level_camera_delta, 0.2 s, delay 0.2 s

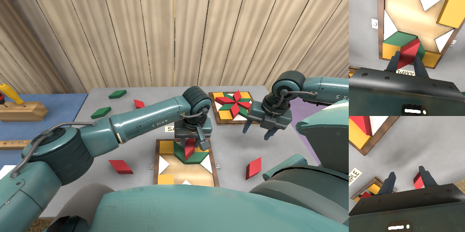R 293 448 322, 0 100 0, 91 0 -40, 63. L 56 470 289, 0 100 2, -100 0 -2, 37. Base. Head -26 48. Camera 543, 0 74 67, 100 0 0

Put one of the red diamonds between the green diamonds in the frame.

R500500500 L500501500500500500490 B500500500
